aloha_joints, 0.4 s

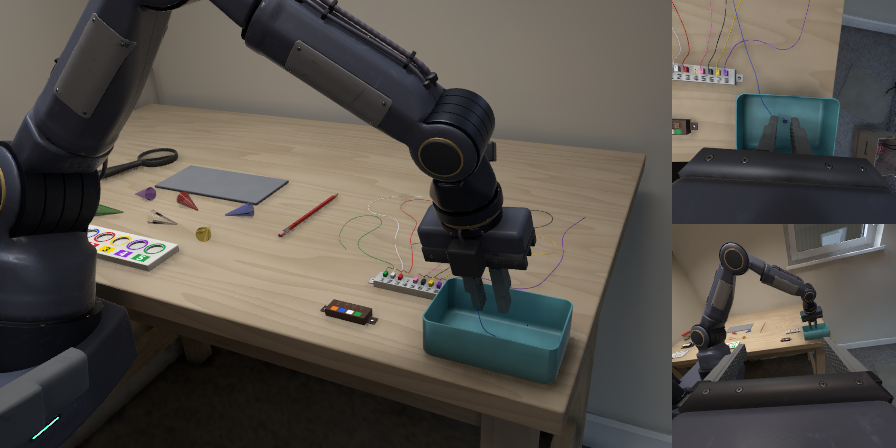R joints 6 25 -1 90 58 90 69, 460 -90 1101, -11 98 -16, 99 10 -10, 110. L joints -6 40 -30 81 -18 47 88, 553 402 858, 11 27 -96, 99 4 13, 18. Torso joints 443. Camera 759 -209 1282, -50 74 -45, 85 53 -7
[-0.105, 0.700, -0.522, 1.418, -0.320, 0.825, 1.538, 0.16, 0.112, 0.439, -0.013, 1.572, 1.012, 1.562, 1.209, 1.00, 0.443]

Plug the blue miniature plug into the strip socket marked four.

[-0.115, 0.837, -0.552, 1.288, -0.343, 0.957, 1.575, 0.14, 0.112, 0.438, -0.013, 1.574, 1.012, 1.563, 1.208, 1.00, 0.443]
